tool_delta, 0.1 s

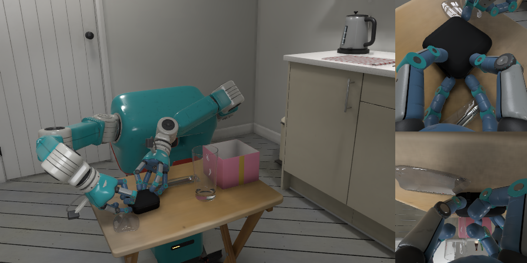R -190 478 799, 57 76 31, 12 -45 88, 6, tips 0 0 123, 19 0 91, 0 19 91, -19 0 91. L -152 478 893, -22 57 -79, -80 -57 -19, 31, tips 0 24 123, 31 0 124, 0 -20 122, -17 0 121. Camera 503, -1 32 95, 100 2 0

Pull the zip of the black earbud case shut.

R499501507500500499499t500500500i500500500m500500500r500500500 L494494506502498499485t500496499i487500497m500504499r500500500
